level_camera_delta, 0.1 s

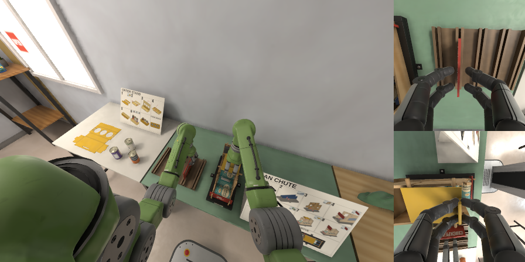R 165 634 342, -5 99 -11, -37 -12 -92, 0, tips 19 -6 146, 18 10 146, -18 9 146, -18 -7 146. L -51 747 463, 0 100 0, -93 0 37, 20, tips 19 18 147, 18 -18 147, -18 -18 147, -18 18 147. Base. Camera 879, 0 73 69, 100 0 0

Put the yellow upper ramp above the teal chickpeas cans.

R498499500501500499501t500517491i500475487m500477489r500524486 L500500500500500500501t500500500i500500500m500499500r500500500 B500500500
